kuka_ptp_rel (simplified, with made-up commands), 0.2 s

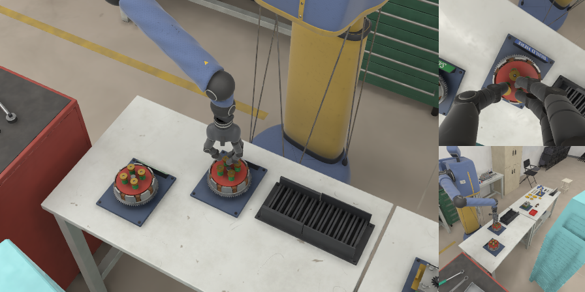R joints 88 10 -114 103 -67 -7 56, 629 84 144, 0 -1 -100, -58 81 -1, 13, tips 0 -18 177, 15 17 178, -15 17 178. Torso joints 900. Base. Camera 1534 888 1749, -46 -41 -79, -65 76 -3

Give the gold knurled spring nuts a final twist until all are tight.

PTP_REL {A1 0.39, A2 -0.28, A3 -0.70, A4 -0.61, A5 0.79, A6 0.87, A7 -19.61}
GRIP(13.4)
SET_torso({t1 1.7})
